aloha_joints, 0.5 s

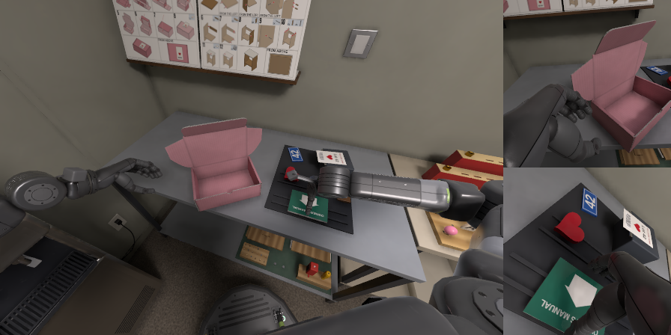R joints 62 69 -81 129 38 -83 95, 381 -303 845, -10 6 -99, 85 -51 -11, 96, tips 16 -12 123, 21 106 124, 4 106 126, -13 107 122, -27 102 104. L joints 51 71 -53 114 90 -36 26, 466 207 972, 0 -59 -81, -96 24 -17, 41, tips 15 -19 124, 21 -75 125, 4 -75 125, -13 -75 121, -28 -77 109. Torso joints 290. Base. Head -12 44. Camera 91 -17 1381, 67 -15 -73, -21 -98 1
[0.885, 1.246, -0.930, 1.981, 1.579, -0.622, 0.458, 0.42, 0.015, -0.019, 0.124, 0.021, -0.075, 0.125, 0.004, -0.075, 0.125, -0.013, -0.075, 0.121, -0.028, -0.077, 0.109, 1.078, 1.212, -1.418, 2.250, 0.667, -1.449, 1.664, 1.00, 0.016, -0.012, 0.123, 0.021, 0.106, 0.124, 0.004, 0.106, 0.126, -0.013, 0.107, 0.122, -0.027, 0.102, 0.104, 0.290, 0.000, 0.000, 0.000, -0.209, 0.777]

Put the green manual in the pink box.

[0.884, 1.246, -0.930, 1.981, 1.578, -0.622, 0.458, 0.42, 0.015, -0.019, 0.124, 0.021, -0.075, 0.125, 0.004, -0.075, 0.125, -0.013, -0.075, 0.121, -0.028, -0.077, 0.109, 1.013, 1.197, -1.469, 2.300, 0.491, -1.477, 1.762, 1.00, 0.016, -0.012, 0.123, 0.021, 0.106, 0.124, 0.004, 0.107, 0.126, -0.013, 0.107, 0.122, -0.028, 0.105, 0.102, 0.291, 0.000, 0.000, 0.000, -0.208, 0.776]
